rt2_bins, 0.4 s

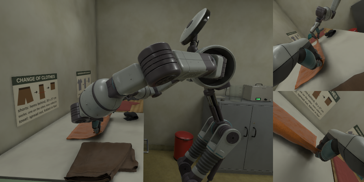R 694 -166 911, 26 -20 -94, 96 -1 27, 0, tips 21 47 153, 30 63 155, 6 64 154. L 707 209 904, 1 -37 -93, 0 93 -37, 0, tips 22 -47 154, 31 -64 155, 9 -59 154. Base. Camera 429 1073 1291, 5 -99 -16, -100 -5 2

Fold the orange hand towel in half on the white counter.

0 97 128 105 128 139 128 255 128 128 128 128 128 128 128 128 128 99 128 109 133 128 126 255 128 128 128 128 128 128 128 128 128 128 128 128
